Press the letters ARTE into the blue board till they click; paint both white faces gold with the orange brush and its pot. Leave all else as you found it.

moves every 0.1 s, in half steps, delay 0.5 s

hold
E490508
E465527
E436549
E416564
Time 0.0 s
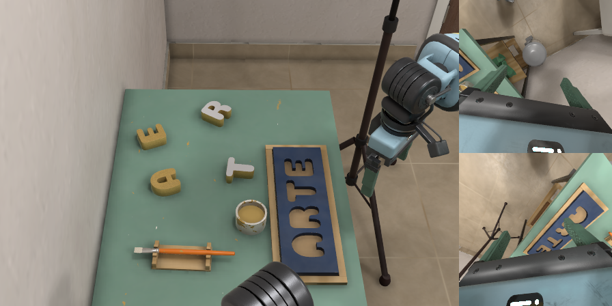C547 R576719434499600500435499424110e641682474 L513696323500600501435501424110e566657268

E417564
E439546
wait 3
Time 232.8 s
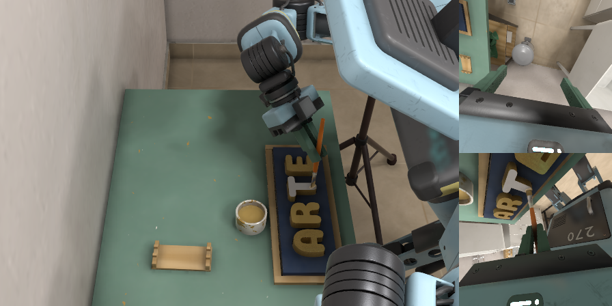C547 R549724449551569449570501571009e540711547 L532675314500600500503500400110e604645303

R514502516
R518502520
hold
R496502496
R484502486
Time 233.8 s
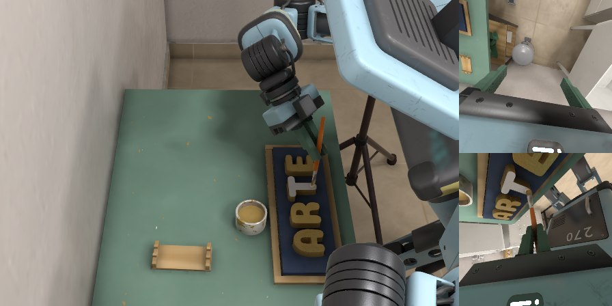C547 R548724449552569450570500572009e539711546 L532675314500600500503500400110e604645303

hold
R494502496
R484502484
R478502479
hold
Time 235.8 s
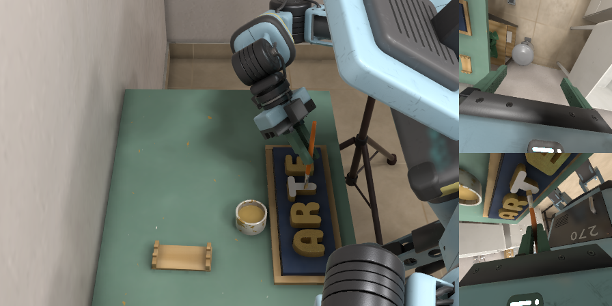C547 R545724447552569450570500572009e539712545 L532676314500600500503500400110e604645303

R486502488
R504500504
R516502516
R520502520
hold
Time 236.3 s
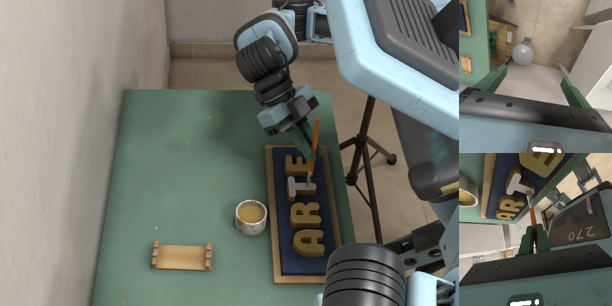C547 R545724448552569450570500572009e538711544 L532675314500600500503500400110e604645303

R494502496
R482502484
R476502479
hold
R502500504
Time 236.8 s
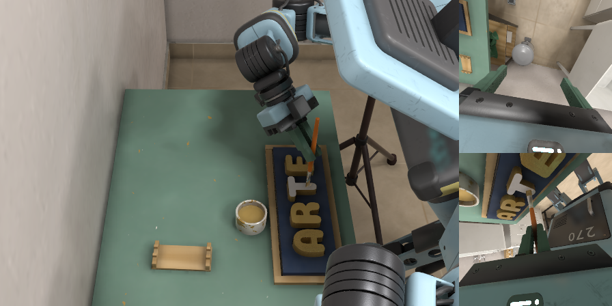C547 R546724449551569449570501571009e540712547 L532675314500600500503500400110e604645303

R516502514
R520502520
hold
R494502496
R486502488
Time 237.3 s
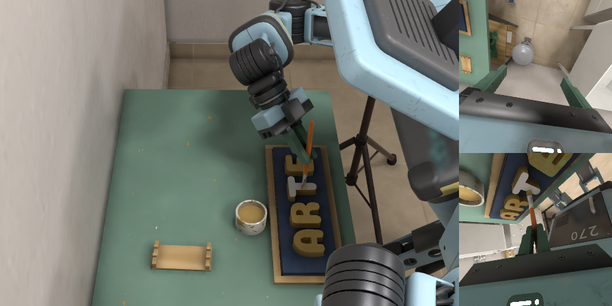C547 R543724447552569450570500572009e538712544 L532676314500600500503500400110e604645303

R490502490
hold
hold
R498502498
R490502490
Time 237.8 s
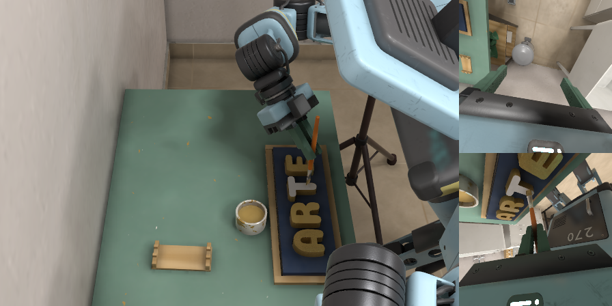C547 R545724450552569450570500572009e540712547 L532675314500600500503500400110e604645303

R484502484
R496502494
R512502510498500502500
R520502518
R518502518
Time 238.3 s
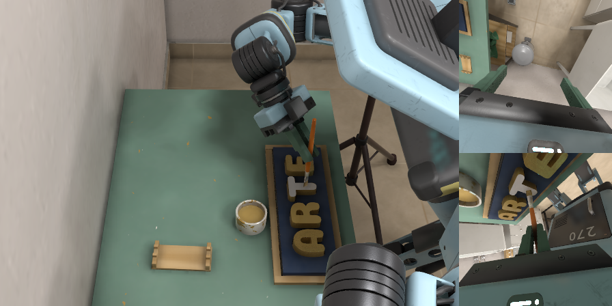C547 R544724449552569450570500572009e539712545 L532675314500600500503500400110e604645303

R504502504
R488502488
R478502479
R480502480
R494500494
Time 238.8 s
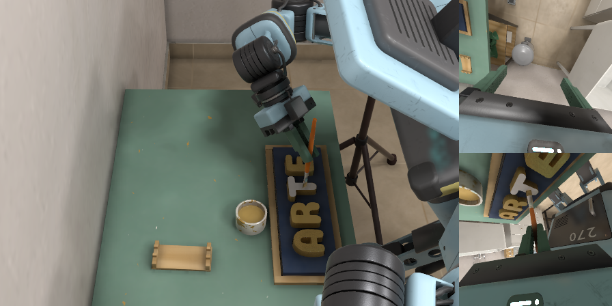C547 R545724449551569449570502571009e541712547 L532675314500600500503500400110e604645303

R510500510
R518500520
R516502518
R502502502
R488502488
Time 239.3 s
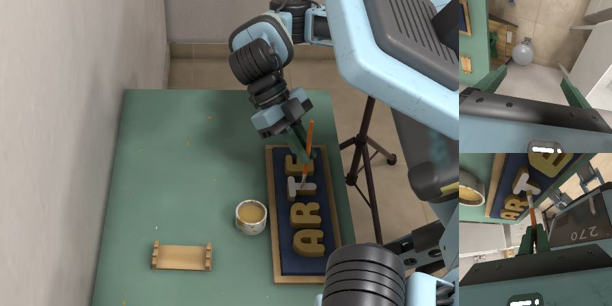C547 R542724447552569450570500572009e538712544 L532676314500600500503500400110e604645303

R478502479
R478502479
R494502494
R510502510
R518502520
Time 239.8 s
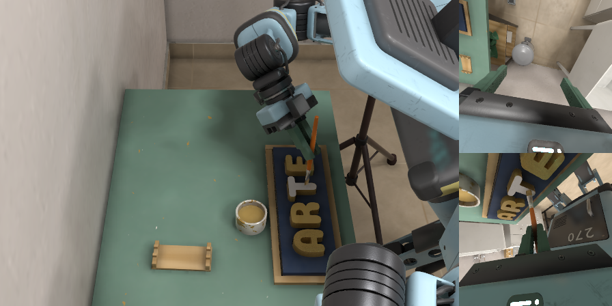C547 R545724450551569449570501572009e540712547 L532675314500600500503500400110e604645303

R518502518
R504502504
R486502488
R476502479
R478502479
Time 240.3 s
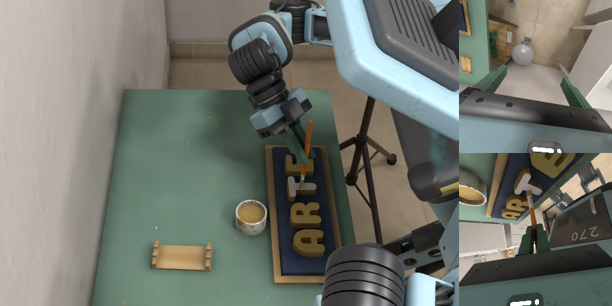C547 R543724448551569449570502572009e540712546 L532676314500600500503500400110e604645303

R492502496
R508502510
R516502520
R514502518
R502502506
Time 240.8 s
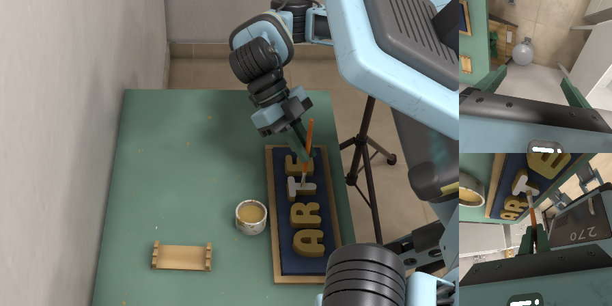C547 R542724447552569449570500572009e538712543 L532675314500600500503500400110e604645303

R490502492
R482502484
R478502481
R478502483
R480502484
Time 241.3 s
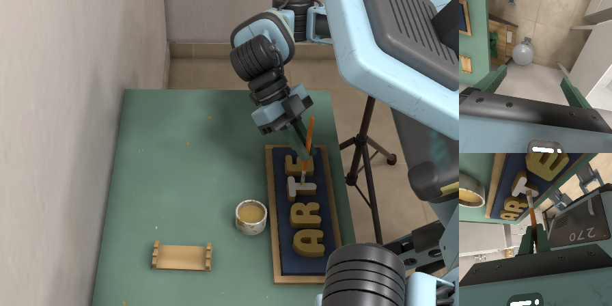C547 R543724450551569449570502571009e540712547 L532675314500600500503500400110e604645303

R480502482
R484502484
R498502498
R512502512
R519502522
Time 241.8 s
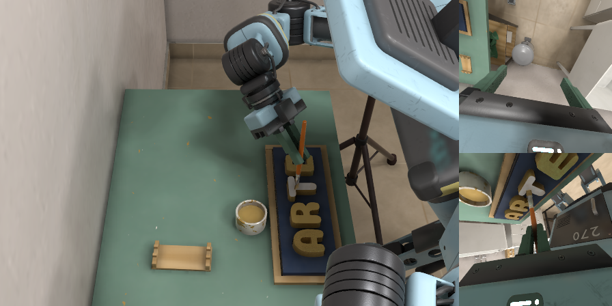C547 R539724446552569449570501572009e537712542 L532675314500600500503500400110e604645303

R521502525
R521502523
R520502518
R506502504
R490502490
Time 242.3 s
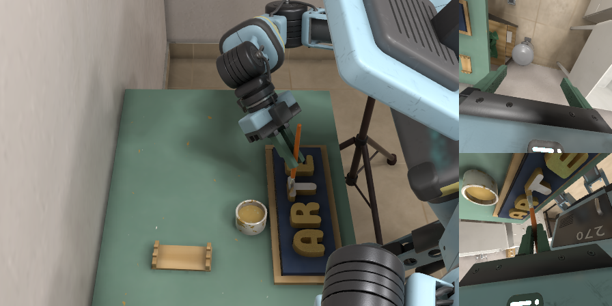C547 R537724445551569449570501572009e536712541 L532676314500600500503500400110e604645303

R480502480
R479502477
R478502479
R480502482
R496502496
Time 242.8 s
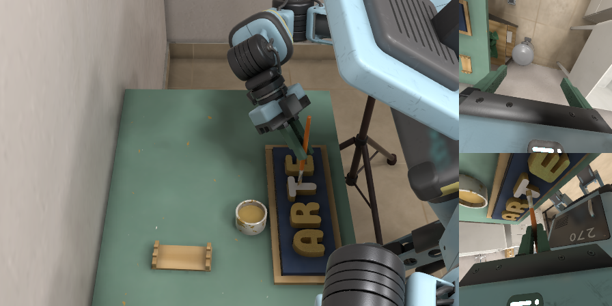C547 R541724449551569449570501572009e539712545 L532675315500600500503500400110e604645303

R512502510
R518502520
R519502522
R522502521
R518502518
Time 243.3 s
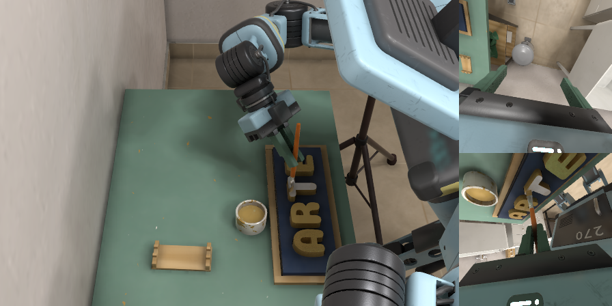C547 R536724444552569450570500572009e536712540 L532675314500600500503500400110e604645303

R504502504
R490500490
R482500482
R480502482
R482502482
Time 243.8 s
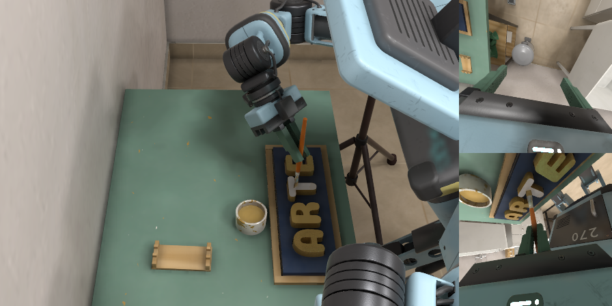C547 R541724449551569449570502571009e540712546 L532675314500600500503500400110e604645303

R484502486
R496502496
R508502510
R516502518
R516502518
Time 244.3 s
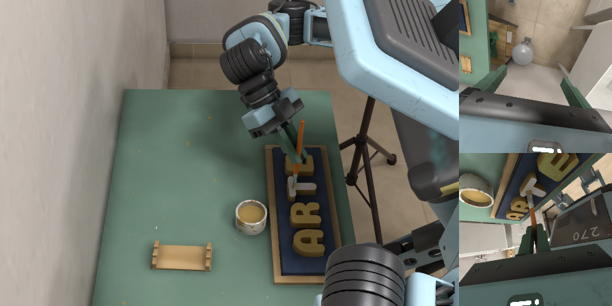C547 R538724446551569450570500572009e536712541 L532675314500600500503500400110e604645303

R510502510
R504502504
hold
hold
R504502502
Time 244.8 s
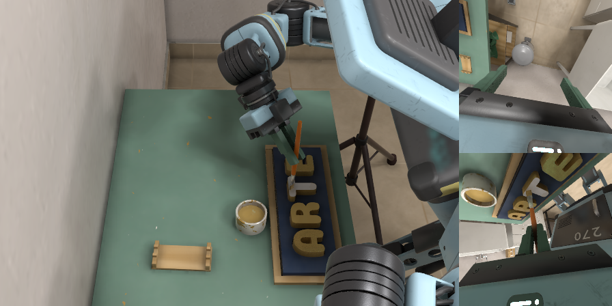C547 R538724447551569449570501571009e538712544 L532675314500600500503500400110e604645303

R510502508502500498500
R514502512
R502502502
R486502488
R476502479
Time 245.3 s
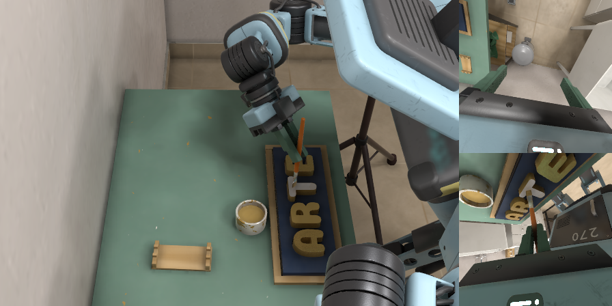C547 R539724448551569449570501572009e538712544 L532675314500600500503500400110e604645303

R478502479
R492502496
R508502514
R515502524
R513502522
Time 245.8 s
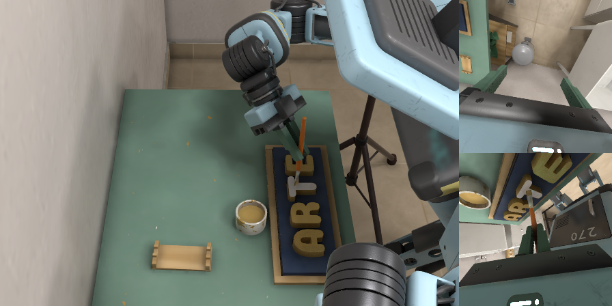C547 R538724448552569450570500572009e537712543 L532675314500600500503500400110e604645303

R504502510
R492502498
R486502492
R488502492
R498502500
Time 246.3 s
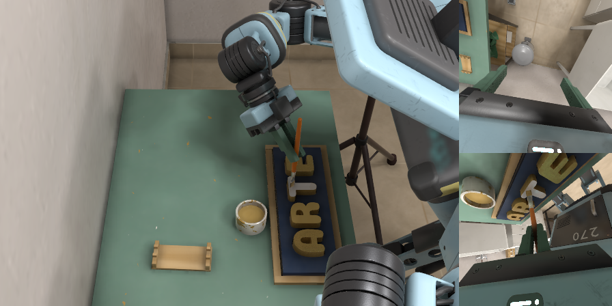C547 R538724449551569449570501571009e538712544 L532675314500600500503500400110e604645303

R506502508
R512502514
R514502514
R504502504
R492502494
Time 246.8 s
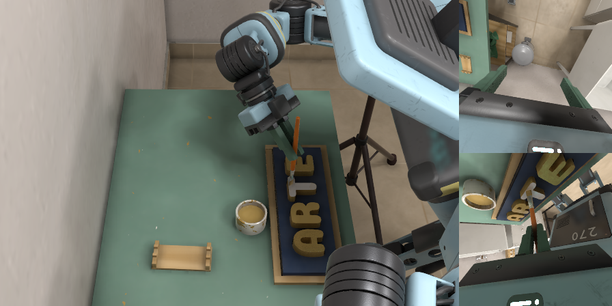C547 R537724449552569450570500572009e538712544 L532675314500600500503500400110e604645303

R488502490
R488502490
R496502498
R506502506
R512502512
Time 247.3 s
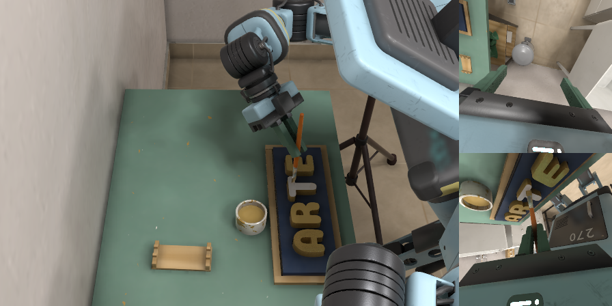C547 R538724451551569449570500571009e540712546 L532675314500600500503500400110e604645303

R512502514
R504502504
R494502494
R488502490
R488502490
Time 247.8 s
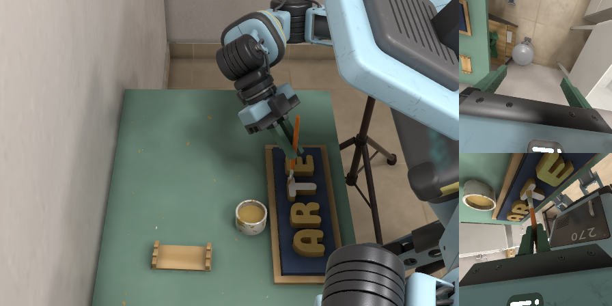C547 R537724451551569449570501571009e540712546 L532676314500600500503500400110e604645303

R498502498
R506502506
R512502512
R512502514
R504502504
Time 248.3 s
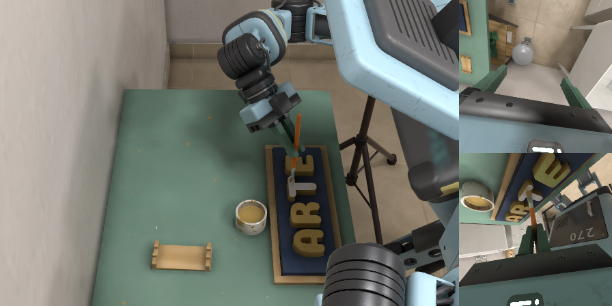C547 R537724451552569450570500572009e539712545 L532675314500600500503500400110e604645303

R494502494
R488502490
R488502490
R496502498
R506502508
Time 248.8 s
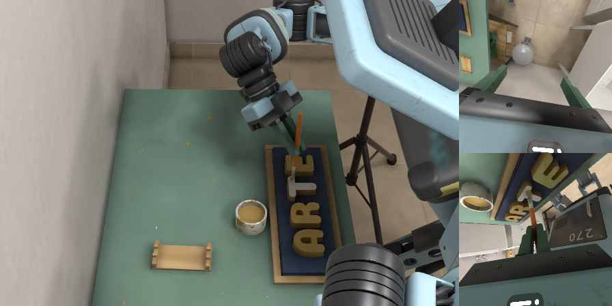C547 R538724453551569449570501571009e540712547 L532675314500600500503500400110e604645303

R512502514
R512502512
R504502502
R494502494
R488502488
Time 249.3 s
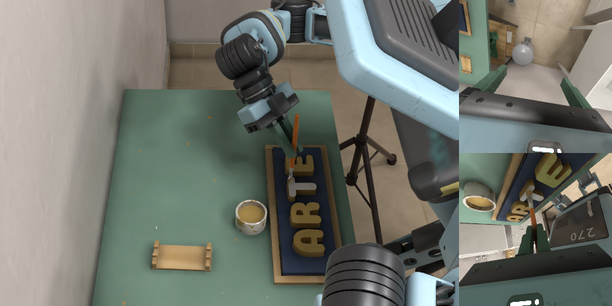C547 R537724451552569450570500572009e539712545 L532676314500600500503500400110e604645303

R486502488
R496502498
R506502508
R512502512
R512502512
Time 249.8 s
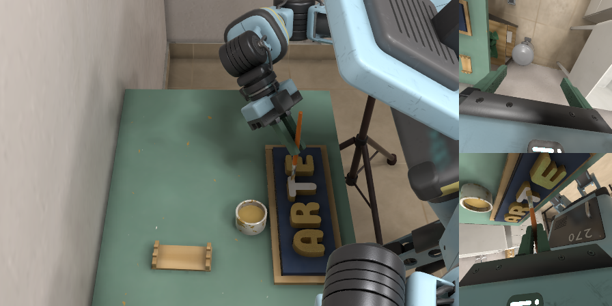C547 R538724452552569450570500572009e540712546 L532675314500600500503500400110e604645303

R504502504
R494502494
R488502490
R488502490
R498502498
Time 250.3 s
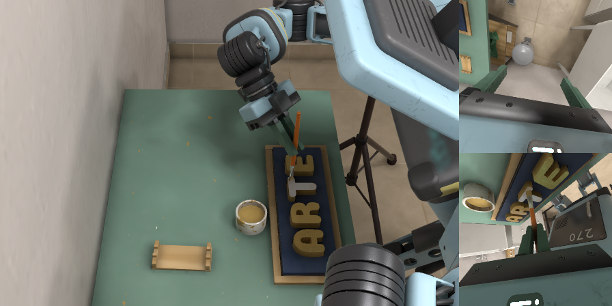C547 R538724453551569449570501571009e540712547 L532675314500600500503500400110e604645303

R506502506
R512502512
R512502512
R504502504
R496502496
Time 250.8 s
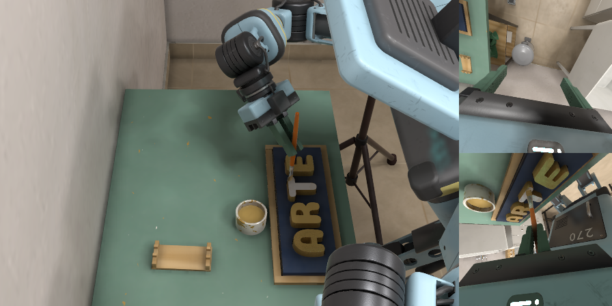C547 R536724452552569450570500572009e540712546 L532675314500600500503500400110e604645303

R490502492
R488502492
R492502494
hold
hold
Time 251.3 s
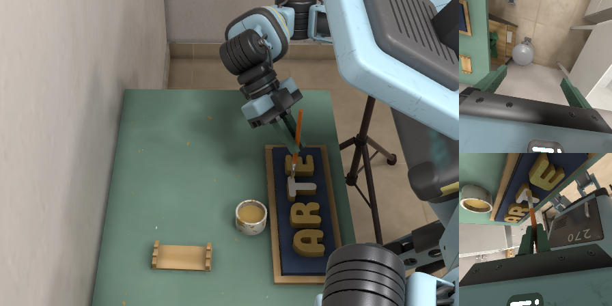C547 R538724454551569449570501571009e541712548 L532675314500600500503500400110e604645303

R500498498500500500500
R500496496
R500494486
R503494476
R503496468
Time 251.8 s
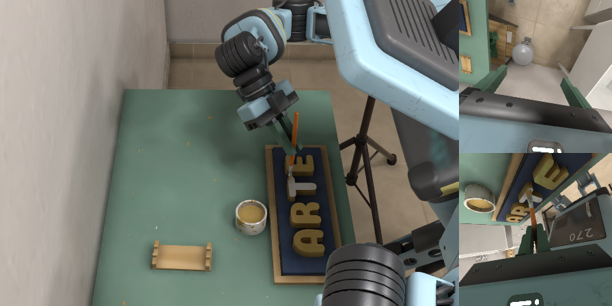C547 R536724453552569450570500572009e540712546 L532675314500600500503500400110e604645303

R503500462
R503502468
R503504478
R502504488
hold
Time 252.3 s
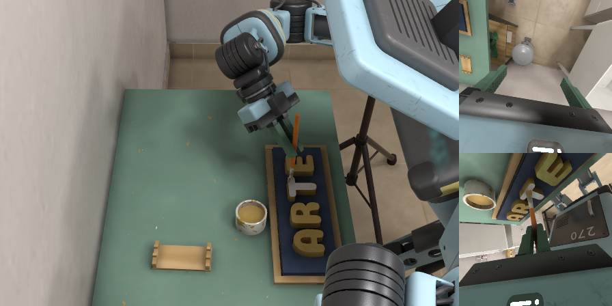C547 R537723449552569450570500572009e537711542 L532675314500600500503500400110e604645303

R500502500
hold
hold
hold
hold
